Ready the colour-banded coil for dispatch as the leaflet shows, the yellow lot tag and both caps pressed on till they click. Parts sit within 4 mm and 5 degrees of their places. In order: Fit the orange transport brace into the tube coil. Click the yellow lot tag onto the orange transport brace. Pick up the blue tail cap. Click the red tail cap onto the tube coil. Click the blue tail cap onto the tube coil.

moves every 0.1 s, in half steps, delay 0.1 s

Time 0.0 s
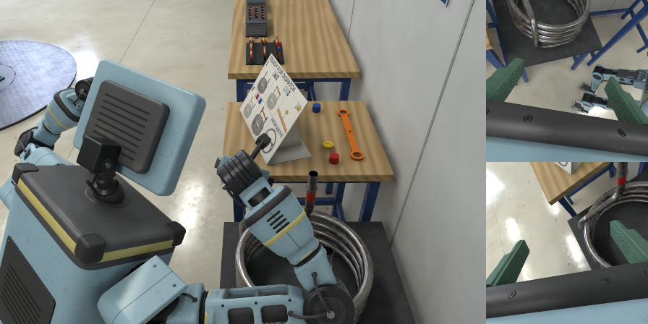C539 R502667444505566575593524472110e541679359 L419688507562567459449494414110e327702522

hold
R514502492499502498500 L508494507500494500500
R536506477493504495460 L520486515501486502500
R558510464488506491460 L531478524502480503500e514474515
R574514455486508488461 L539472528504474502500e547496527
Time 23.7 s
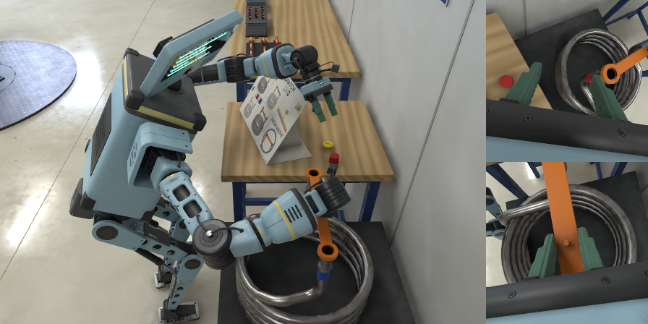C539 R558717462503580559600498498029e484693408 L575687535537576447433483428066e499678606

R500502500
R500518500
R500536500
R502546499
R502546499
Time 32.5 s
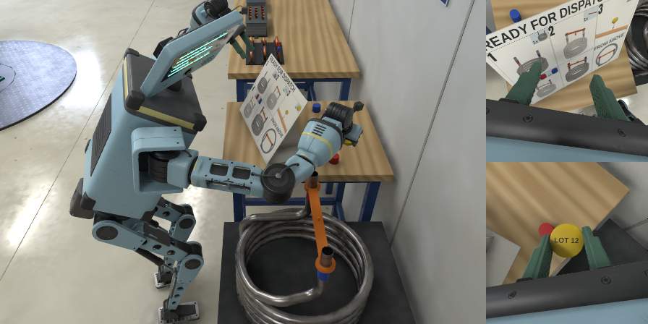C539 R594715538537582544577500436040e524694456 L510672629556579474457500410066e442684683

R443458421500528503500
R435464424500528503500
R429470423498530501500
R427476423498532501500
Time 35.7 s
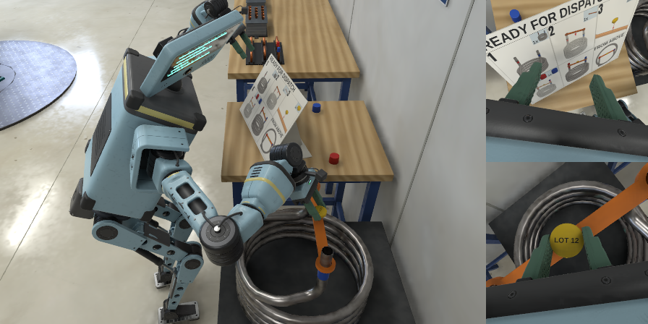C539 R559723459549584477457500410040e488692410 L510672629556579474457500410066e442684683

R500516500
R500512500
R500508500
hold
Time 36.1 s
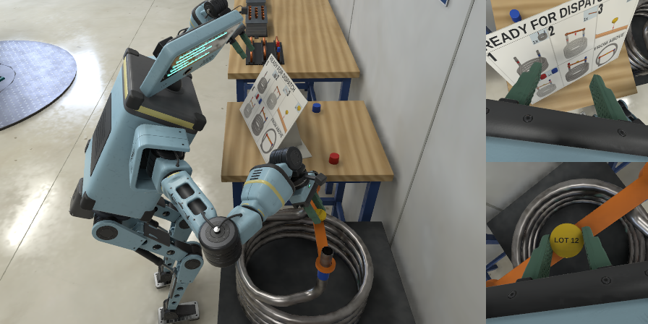C539 R559726459549584477457500410040e487692410 L510672629556579474457500410066e442684683

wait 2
R500502500
R500508500
R500512500
R500514500
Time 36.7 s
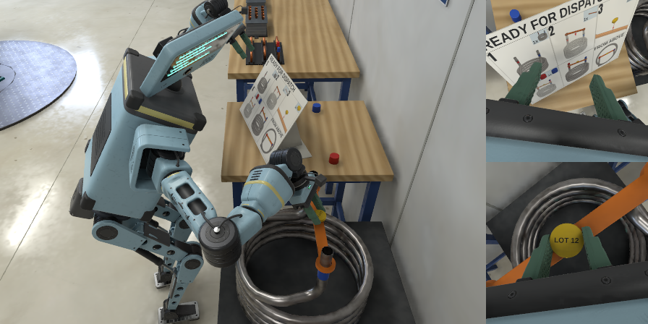C539 R559727459550584477457500410040e487693410 L510672629556579474457500410066e442684683

R500518500
R500524500
R500526500
R501528502
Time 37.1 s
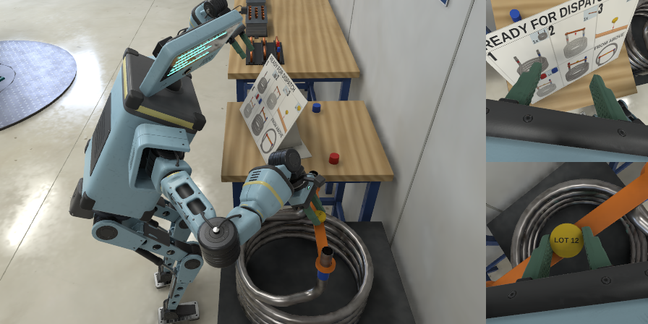C539 R559727459551583476457501410040e486693409 L509672629556579474457500410066e442684683

hold
R501526502
R500518500
R500510500
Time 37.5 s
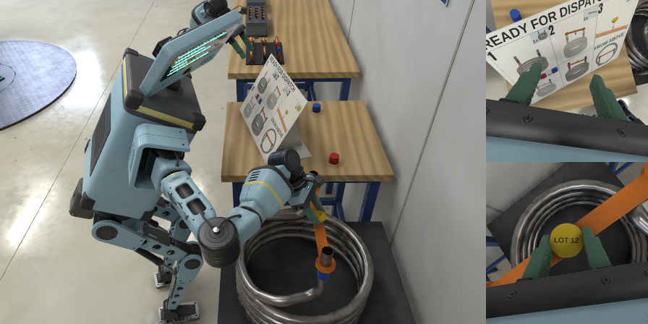C539 R559727459551583476457500410040e487693409 L509672629556579474457500410066e442684683

R501502502
R501496502
R501494502
hold
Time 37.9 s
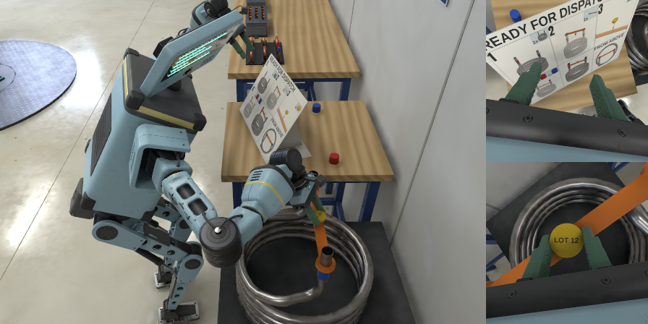C539 R559727460549584477457500410040e487693410 L510672629556579474457500410066e442684683

hold
hold
R500500500
R502502499500500500523
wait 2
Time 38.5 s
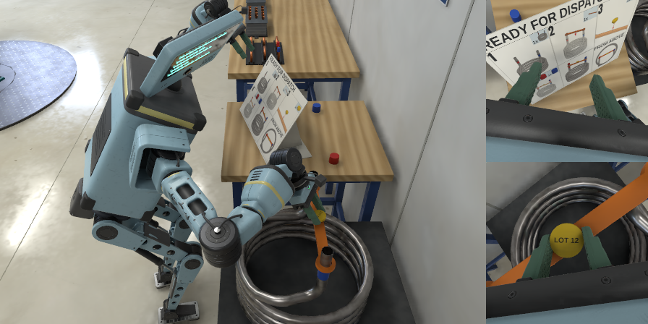C539 R559727459549584477457500410055e487693410 L510672629556579474457500410066e442684683

hold
R497496502
R489478506
R483458510500498500500
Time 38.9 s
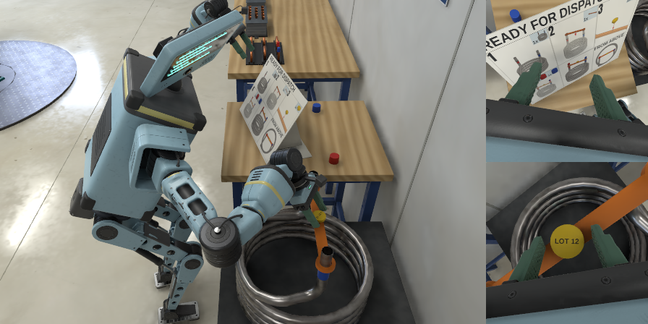C539 R558725460549584477457500410063e487692410 L510672629556579474457500410066e442684683

R477438520499490498500e504480502
R477426532499482498500e507476502
R479418548499474498500
R483416560499466498500
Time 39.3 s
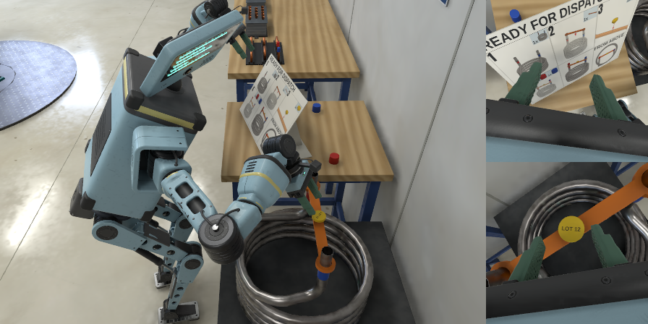C539 R554712465552583481466500406063e489688411 L510672629556579474457500410066e442683683

R482416566499464496500
R479414566499464496500
R477414562499464496500
R475414559501464494500e527462522 Le500498500
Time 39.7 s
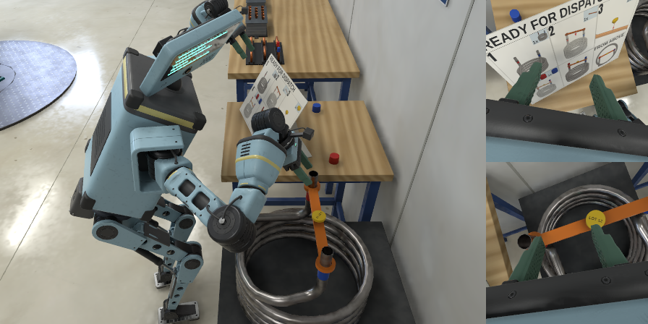C539 R549693479558581495492500400063e497684417 L510672629556579474457500410066e442683683

R475420559502464496500e517452520 Le498500501
R475426556500466497500e516450521
R481442544500474497500e510458517
R488458531500484497500
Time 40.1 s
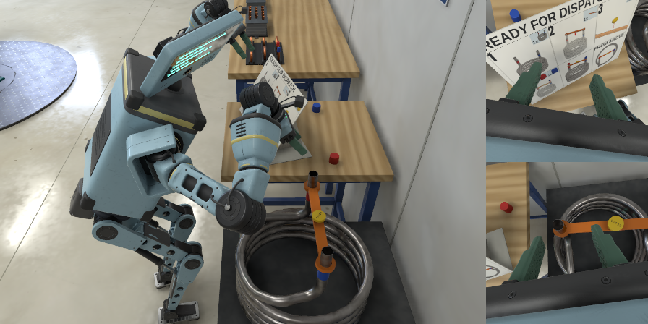C539 R543675492560579511519499402063e501674421 L510672629556579474457500410066e442683683

R494480515502492499500
R498494504
R502500499
hold
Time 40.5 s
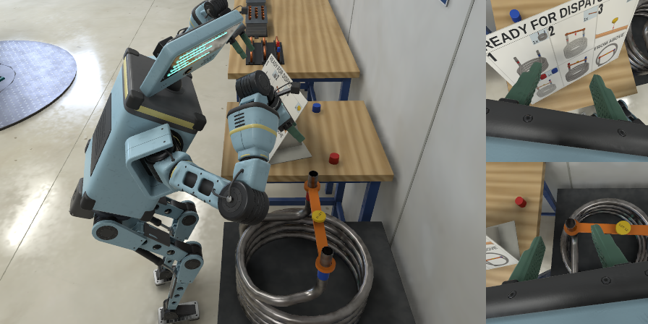C539 R542672494560579514523500403063e502672422 L510672629556579474457500410066e442683683

hold
R500500500
B500502498
B501506492
B502513484
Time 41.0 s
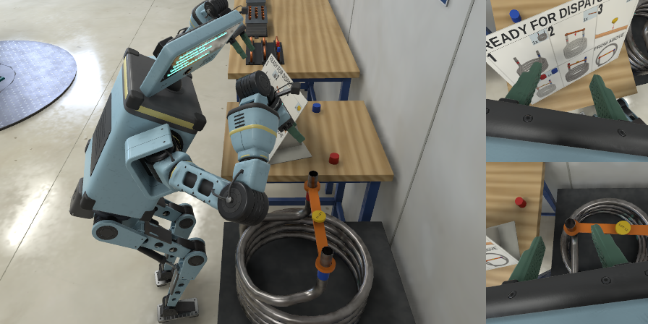C539 R542672493560579514522500402063e500672422 L510672629556579473456500410066e443683684

B502520476
B503526470
B504530465
B505533461
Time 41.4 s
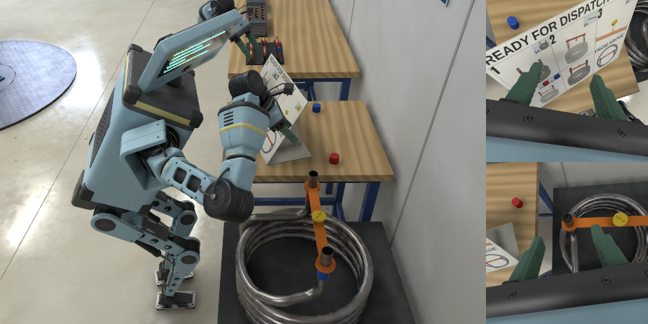C539 R536672493561579508514500401063e489672426 L517672630553579469449500414066e454683691

B505534459
B505533459
B504531462
B504528466
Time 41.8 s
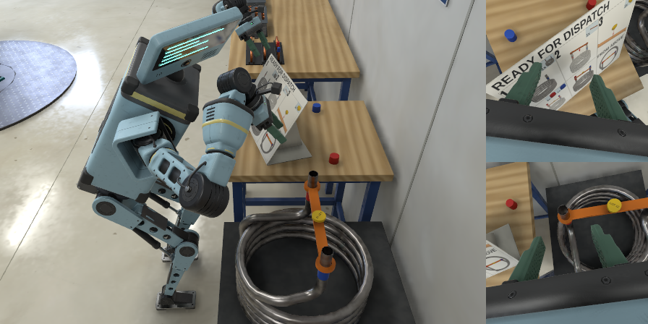C539 R529672493562579501501500400063e474672432 L526672632549579462439500421066e472683699

B503524471
B502518478
B502511486
B501505494
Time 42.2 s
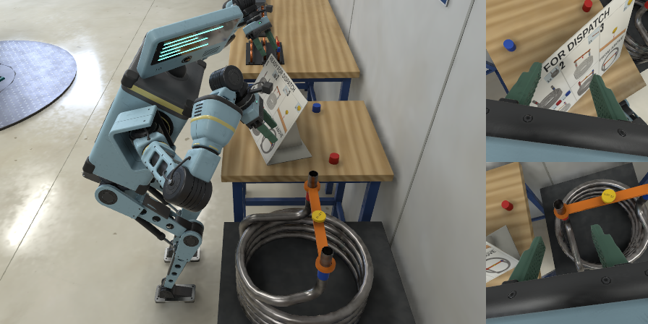C539 R525672494562579496494500400063e466672436 L532672632546579459433500425066e482683703

B502505494
B504512487
B507520477
B510527470
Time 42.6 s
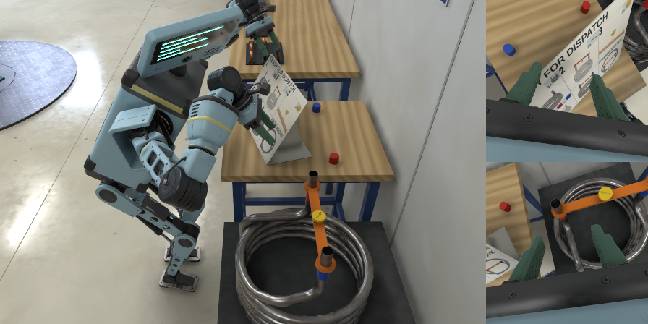C539 R524672493561579494490500400063e462672438 L536672631545579458431501428066e489683705

B511529467
B510529468
B509525472
B507518479
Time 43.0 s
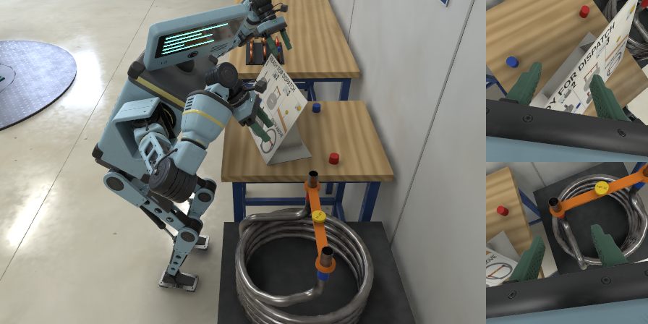C539 R521672495560579488481500402063e455672446 L546672632540579453424500435066e507683709

B504510488
hold
hold
hold
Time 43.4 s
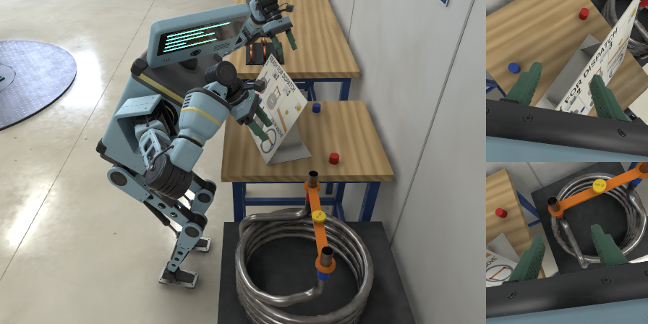C539 R521672495560579487479500402063e453672448 L549672631539579452423500437066e511683709

hold
hold
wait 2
E502500
E517500
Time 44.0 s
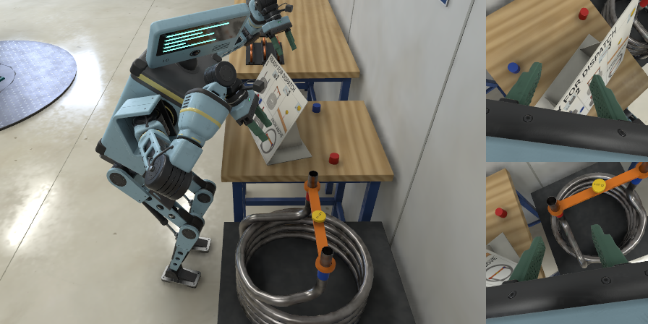C539 R521672495560579487479500402063e453672448 L549672631539579453423500437066e510683709

E544500
E578500
E609500
E630500
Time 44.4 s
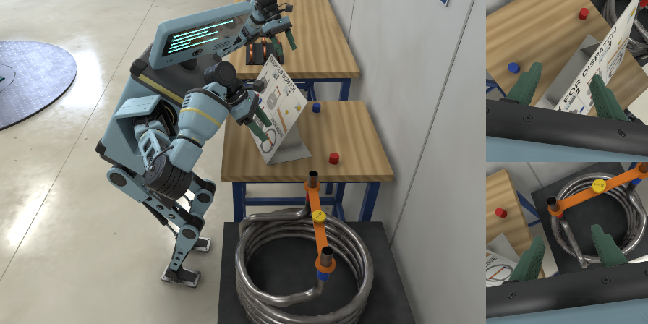C539 R521672495560579487479500402063e453672448 L549672631539579453423500437066e510683709

E639500
E633500
E614500
E583500
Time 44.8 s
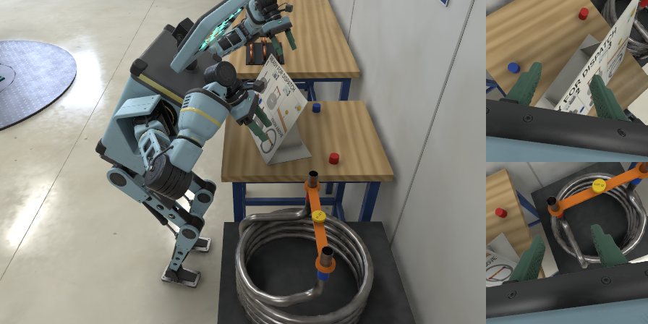C539 R521672495560579487479500402063e453672448 L549672631539579453423500437066e510683709

E548500
hold
hold
hold
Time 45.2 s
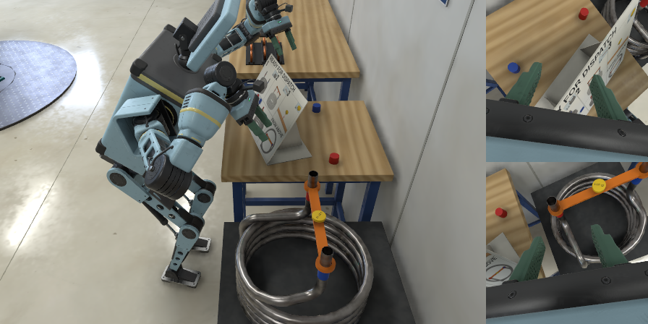C539 R521672495560579487479500402063e453672448 L549672631539579453423500437066e510683709

hold
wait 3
Le489486511
Re500500500 Le477472518
Le473470520
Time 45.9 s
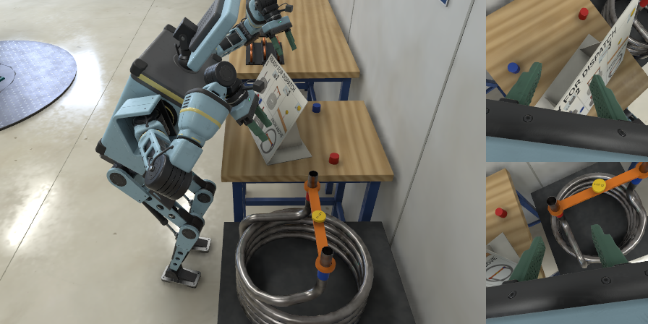C539 R521672495560579487479500402063e453672448 L549672631539579453423500436066e508680711

Le477474516
Le477476516
Le477474514
Le481474509
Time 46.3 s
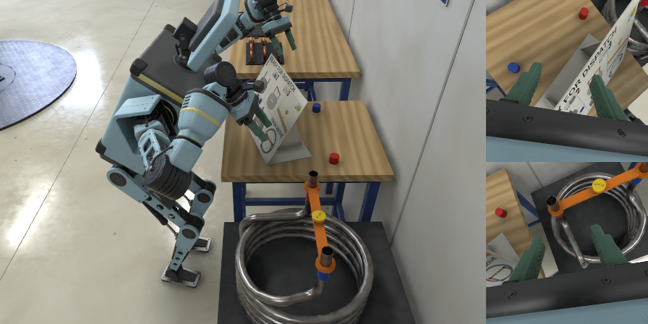C539 R521672495560579487479500402063e453673448 L549672631539579453423500437066e503675714

Le481476509
Le481478509
Le482480507
Le482480507
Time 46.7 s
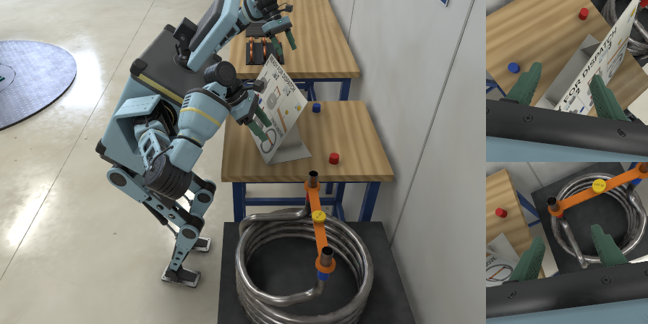C539 R521672495560579487479500402063e453673448 L549672631539579452423500437066e499670716

Le482478505
Le484478503
hold
hold
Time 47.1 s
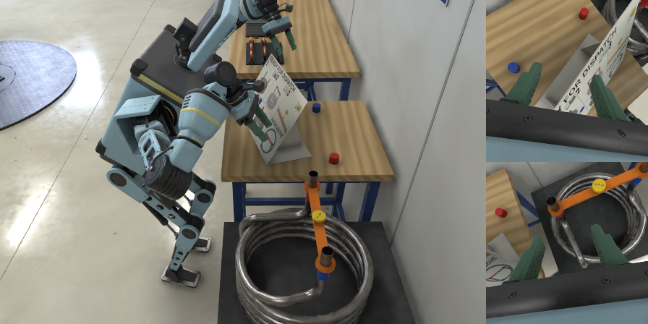C539 R521672495560579487479500402063e453672448 L549672631539579452423500437066e496666717

hold
L515516509
L533530520502500500500e506526504
L554542530e510536503
